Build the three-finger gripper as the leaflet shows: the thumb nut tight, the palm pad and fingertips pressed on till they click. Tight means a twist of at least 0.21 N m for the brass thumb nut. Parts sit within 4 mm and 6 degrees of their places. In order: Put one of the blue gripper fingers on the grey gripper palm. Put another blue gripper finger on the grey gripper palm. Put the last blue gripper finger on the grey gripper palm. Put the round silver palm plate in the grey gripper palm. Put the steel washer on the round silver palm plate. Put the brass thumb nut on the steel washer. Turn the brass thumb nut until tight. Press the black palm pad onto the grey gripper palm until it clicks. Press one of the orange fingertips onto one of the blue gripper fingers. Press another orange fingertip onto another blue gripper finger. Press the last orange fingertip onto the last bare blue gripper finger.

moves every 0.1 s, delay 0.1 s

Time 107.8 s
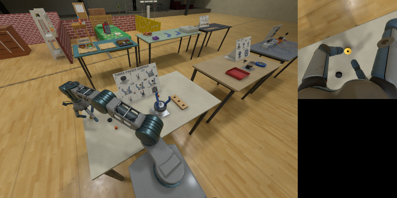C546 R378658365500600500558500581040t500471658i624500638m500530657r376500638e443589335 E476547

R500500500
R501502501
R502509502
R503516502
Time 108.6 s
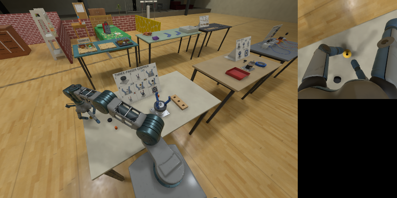C546 R379667366500600500558500581040t500471658i624500638m500530657r376500638e444591336 E476547

R500506500
R500503500
hold
hold
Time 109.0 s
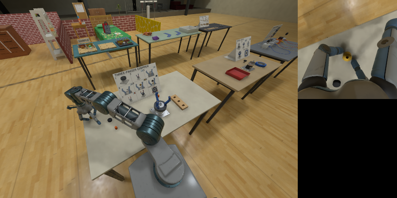C546 R379669366500600500558500581040t500471658i624500638m500530657r376500638e444592336 E476547

Rt500505500m500495500
hold
Rt500505500
Rt500505500m500495500
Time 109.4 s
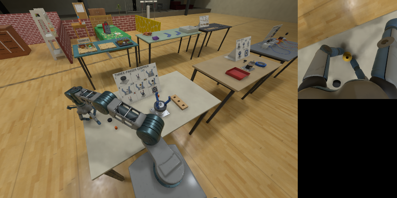C546 R379669366500600500558500581031t500475658i624500638m500525657r376500638e444592336 E476547

Rt500505500m500495500
Rt500505500
Rt500501500m500499500
Rt500504498i499500501m500495498r501500501
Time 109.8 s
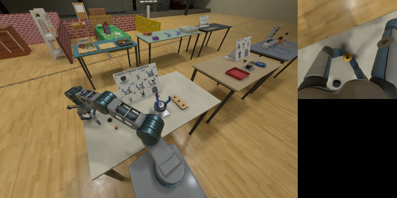C546 R379669366500600500558500581025t500479658i624500638m500523658r376500638e444592336 E476547

Ri496500504m500493497r504500504
R501497500t500505498i494500505m500492497r506500505
R500493500i494500505r506500505e501502501
R500486500i495500504r505500504
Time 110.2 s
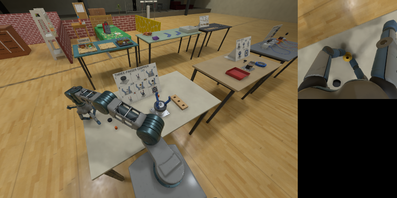C546 R379668366500600500558500581023t500480658i618500643m500522658r382500643e444592336 E476547

R501482500t500505498i494500505r507500505
R500477500
R500477500i496500503r506500504
R500485500i500500499r506500504
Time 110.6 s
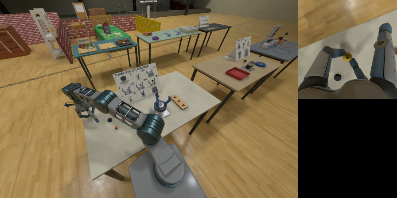C546 R379659366499600500558500581023t500480658i613500648m500522658r388500648e445589335 E476547

R501495500
Ri499500501
Ri494500504r502500501
hold
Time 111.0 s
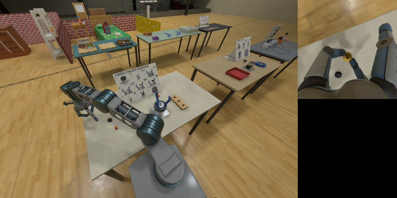C546 R379658366500600500558500581023t500480658i612500648m500522658r392500651e445588335 E476547

R503491500501498503500i498500501
R509476501504495507500i498500501
R523464503507491512500
R538461503510488514500
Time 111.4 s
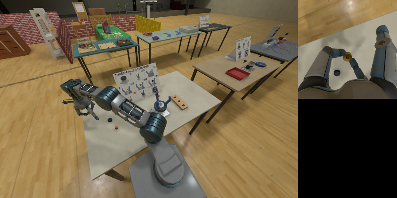C546 R383650366490599505552501585023t500480658i608500650m500522658r393500651e456578335 E476547

R551463504511486514500
R558466504512485513500
R562471504512484510500
R564475505512483507500
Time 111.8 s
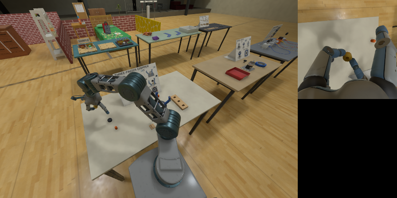C546 R405635369469593519533492594023t500480658i607500651m500522658r393500651e491558330 E476547

R565479506512483505500
R566481506512484502500
R566482506512484500500
R565484506511484497500
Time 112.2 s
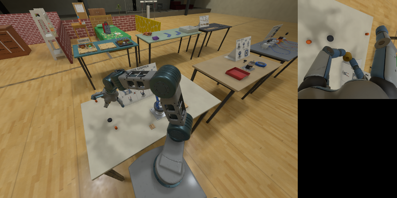C546 R433627372458587527510475596023t500480658i607500651m500522658r393500651e521548322 E476547

R566486507510484494500
R565487507510484491500
R566487507509485488500
R565488507508485486500
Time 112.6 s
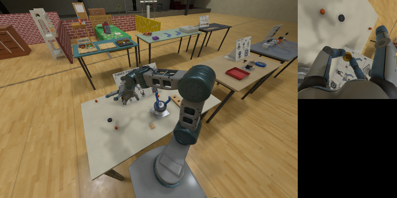C546 R461621374460586531484461591023t500480658i607500651m500522658r393500651e542545313 E476547

R566489508505485484500
R566490509502485483500
R566491509499485482500
R566492509496485481500
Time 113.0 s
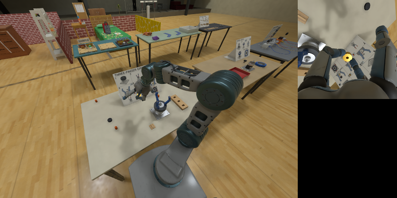C546 R489616377474592528455463581023t500480658i607500651m500522658r393500651e552544305 E476547

R565493509493485481500
R564496509488485482500
R557500509486486484500e495503523
R542506508486488487500
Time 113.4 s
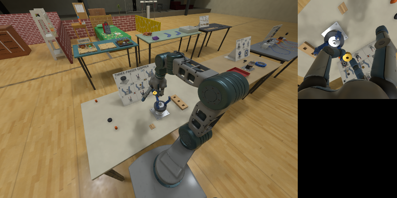C547 R516615380492599511432487572023t500480658i607500651m500522658r393500651e553545308 E476547

R526515504488492491500
R510528503
R502536502
R500532500500500499500
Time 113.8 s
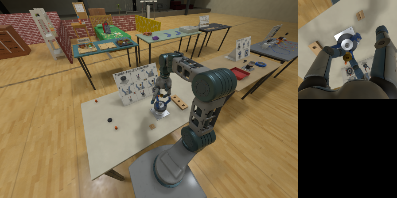C546 R523625381499600500426499567023t500480658i607500651m500522658r393500651e550546316 E476547

R500526500
R500522500
R500518499
hold
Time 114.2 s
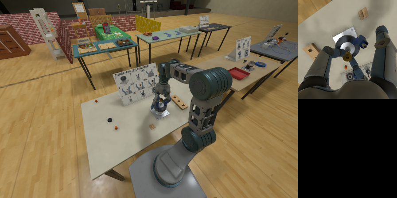C546 R523635381500600500426500567023t500480658i607500651m500522658r393500651e549547318 E476547

R500502500
hold
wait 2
R500501500
R500502501499500500500
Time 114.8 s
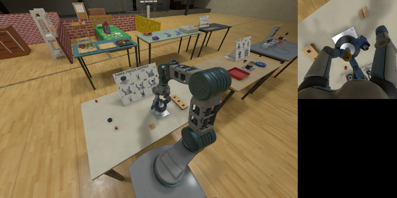C546 R523636381500600501426500567023t500480658i607500651m500522658r393500651e549547318 E476547

R499504501
R499504500
R500505499
R500504500
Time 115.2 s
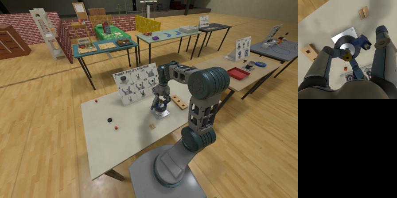C546 R522637381500600500426500567023t500480658i607500651m500522658r393500651e549547319 E476547

R500504500
R500503500
R500503500
R500502500
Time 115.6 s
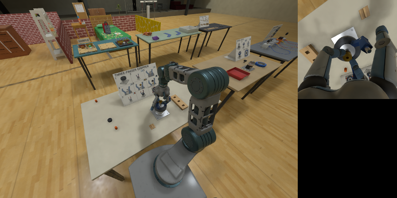C546 R522639381500600500426500567023t500480658i607500651m500522658r393500651e548548320 E476547

R500501500
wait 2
Rt500502499m500495498
Rt500501500m500499500
Rt500498500m500502500
Rt500496500m500504500
Rt500496500m500505500
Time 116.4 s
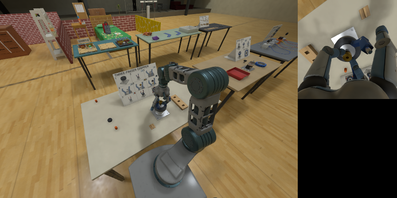C546 R522640381500600500426500567027t500477658i607500651m500524658r393500651e548548320 E476547

Rt500497500
Rt500498500i507500495m500501500r493500495
Ri512500492r488500492
R500497500i512500491r488500492
